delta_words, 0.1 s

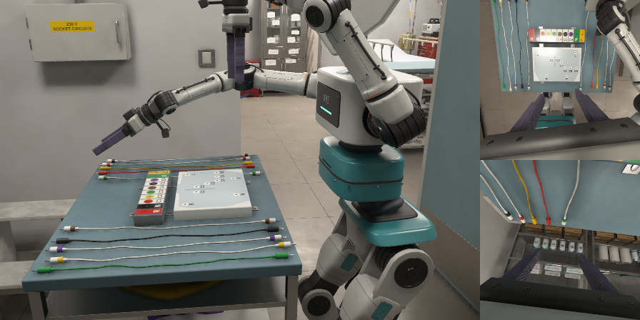R -459 403 1347, -84 53 -3, 4 0 -100, 98. L -15 165 1219, -1 100 0, -24 0 97, 78. Base. Camera 523, 0 32 95, 100 2 0

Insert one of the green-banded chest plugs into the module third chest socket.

R left 1 down 43 tipaway 0 close 40 L left 42 down 24 near 25 tipaway 1 ccw 16 tipleft 5 close 40 B500500500
